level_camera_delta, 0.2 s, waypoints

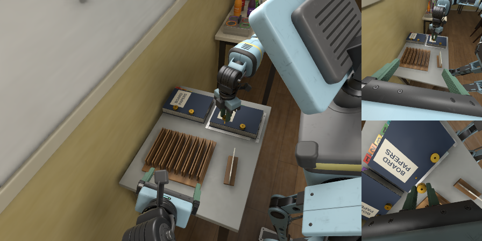R 140 802 718, 0 100 -2, 52 -1 -85, 24. L -52 567 300, 14 54 83, 94 20 -29, 110. Base. Camera 900, -5 75 66, 100 6 0

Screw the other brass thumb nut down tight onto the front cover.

R500510515501500500495 L500500500 B500500500
